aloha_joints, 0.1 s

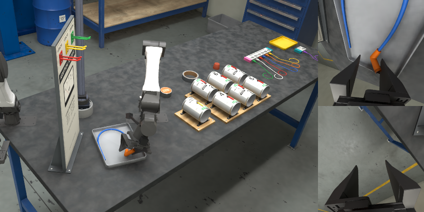R joints 1 25 75 80 90 2, 398 -293 117, -1 0 -100, 2 100 0, 75. L joints 9 -4 133 33 68 21, 306 183 31, 23 -41 -88, -9 90 -44, 55. Camera 1363 51 1041, -79 18 -59, 16 98 9
[0.159, -0.065, 2.322, 0.569, 1.195, 0.358, 0.74, 0.014, 0.439, 1.304, 1.405, 1.569, 0.037, 1.00]

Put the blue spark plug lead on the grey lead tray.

[0.159, -0.066, 2.322, 0.569, 1.195, 0.358, 0.87, 0.014, 0.439, 1.304, 1.405, 1.569, 0.037, 1.00]
